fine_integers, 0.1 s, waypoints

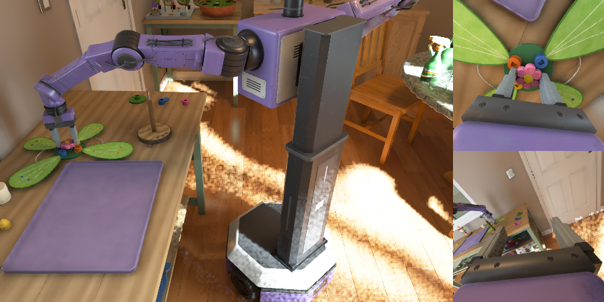R 302 -361 993, 72 69 -7, 64 -71 -29, 94. L 489 664 821, 0 0 -100, 44 90 1, 49. Base. Camera -678 894 1507, 62 -52 -58, -65 -76 -1
30248,-36109,99298,-18506,-4385,-15340,9400,48944,66401,82067,7055,30607,82,4921,0,0,0

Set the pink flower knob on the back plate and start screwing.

30272,-36132,99278,-18511,-4384,-15338,9400,48821,66467,81696,21779,22733,100,3925,-4,-1,3
